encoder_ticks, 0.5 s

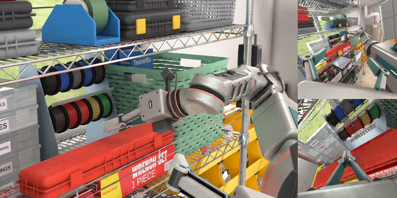R joints 22 114 14 141 -149 107 78, 446 -515 166, 75 -54 -38, -67 -62 -41, 0. L joints 64 25 -5 123 -93 91 -48, 352 87 260, -8 -99 -7, -92 10 -38, 144. Torso joints 324. Camera 548 604 495, -17 -96 -23, -98 17 0
2294,3349,2210,3655,358,3267,2938,0,2780,2332,1987,3452,989,3080,1506,144,324

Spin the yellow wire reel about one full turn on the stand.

2481,3402,1883,3560,315,3145,2754,0,2776,2333,1988,3453,990,3080,1504,144,326
